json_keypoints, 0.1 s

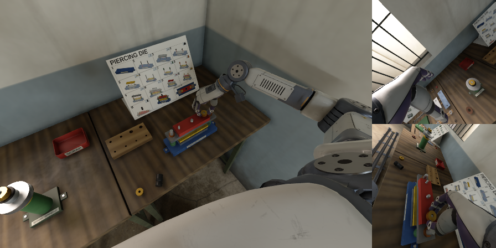R 502 -286 989, 3 1 -100, 35 94 2, 22, tips 15 26 124, 24 64 126, 6 63 126, -10 40 66, -21 39 60. L 358 515 1380, 0 0 -100, -100 0 0, 96, tips 15 12 123, 21 -106 124, 4 -106 125, -13 -107 122, -28 -104 102. Base. Head -24 53. Camera 118 -30 1514, 55 -24 -80, -41 -91 0
{"right": {"points": [499.1, -287.0, 1109.3, 494.7, -305.3, 988.9, 509.5, -265.8, 989.8], "thumb": [14.7, 26.3, 124.2], "index": [24.0, 63.6, 125.6], "middle": [6.2, 63.3, 125.9], "ring": [-9.8, 40.3, 65.8], "little": [-21.0, 39.3, 59.9]}, "left": {"points": [357.7, 515.0, 1499.6, 299.6, 515.0, 1379.6, 415.6, 514.9, 1379.6], "thumb": [15.0, 12.0, 123.1], "index": [21.1, -105.7, 124.2], "middle": [4.0, -106.2, 125.3], "ring": [-12.5, -106.9, 121.5], "little": [-28.1, -104.4, 102.2]}, "base": [0.0, 0.0, 0.000], "head": [-0.420, 0.929]}

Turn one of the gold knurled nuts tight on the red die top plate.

{"right": {"points": [498.5, -287.8, 1109.3, 496.2, -297.8, 989.1, 507.2, -275.2, 989.6], "thumb": [16.2, 41.5, 120.7], "index": [22.9, 57.6, 123.8], "middle": [6.2, 57.3, 123.0], "ring": [-9.8, 40.3, 62.8], "little": [-21.0, 39.3, 56.9]}, "left": {"points": [357.5, 514.4, 1499.8, 299.5, 514.5, 1379.9, 415.5, 514.5, 1379.8]}, "base": [0.0, -0.1, -0.001]}
